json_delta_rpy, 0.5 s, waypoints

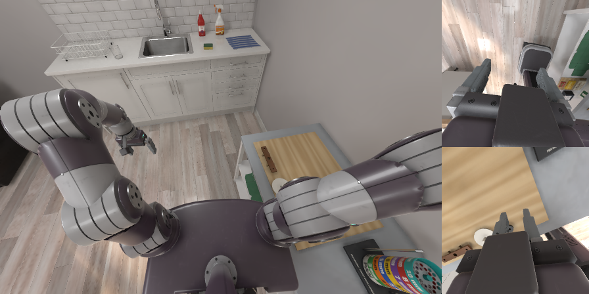R 79 -456 167, -7 -19 -98, -99 15 4, 32. L 389 330 232, 0 0 -100, 0 -100 0, 94. Base. Camera 11 -5 802, 55 -3 -83, -6 -100 0

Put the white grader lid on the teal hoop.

{"right": {"position": {"x": 157.1, "y": 94.4, "z": -81.0}, "rotation": {"roll": -0.8, "pitch": -2.1, "yaw": 13.0}}, "left": {"position": {"x": 0.4, "y": 0.5, "z": -0.1}, "rotation": {"roll": -0.1, "pitch": 0.0, "yaw": 0.0}}}
